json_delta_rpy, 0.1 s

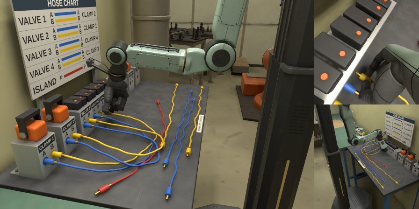R 528 39 41, 17 42 -89, 4 -91 -42, 1, tips 23 42 128, 24 69 131, 8 54 76, -14 52 67. Base. Camera 154 866 462, 19 -90 -39, -98 -21 0

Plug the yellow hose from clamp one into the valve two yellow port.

{"arm": {"position": {"x": 2.1, "y": 0.0, "z": 0.0}, "grip": 0.00, "thumb": {"thumb_x": -0.5, "thumb_y": -1.0, "thumb_z": 0.5}, "index": {"index_x": -0.7, "index_y": 1.0, "index_z": 0.5}}}
